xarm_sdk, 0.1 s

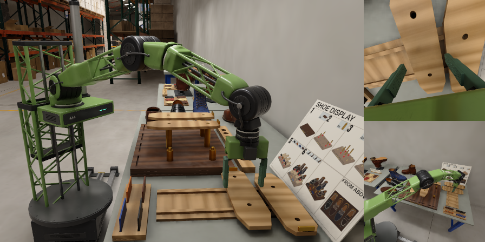R 1154 -193 63, 0 0 -100, 80 60 0, 95. Base. Camera 1383 -893 467, -51 81 -29, 84 54 1
arm.set_servo_cartesian([1154.5, -193.2, 62.6, 179.9, 0.1, 126.8])
arm.set_gripper_position(780)
base.move(0.0, 0.0, 0.0)

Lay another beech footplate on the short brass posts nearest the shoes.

arm.set_servo_cartesian([1155.5, -193.4, 45.7, 179.9, 0.1, 126.7])
base.move(0.0, -0.1, 0.0)
